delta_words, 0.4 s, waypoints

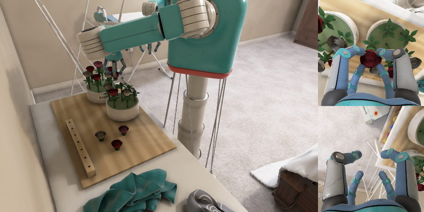R -38 455 1183, 0 100 0, -99 0 -11, 54, tips 0 -33 123, 34 0 123, 0 34 123, -33 0 123. L -202 507 991, 0 100 0, 99 0 10, 36, tips 0 23 122, 25 0 122, 0 -26 123, -24 0 122. Base. Camera 723, 2 58 82, 100 -4 0

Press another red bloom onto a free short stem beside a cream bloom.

R right 0 close 1t500501499i500500500m500500500r500500500 L right 1 down 8 near 1 tipaway 0 close 14t500476487i469500482m500534480r532500481 B500500500
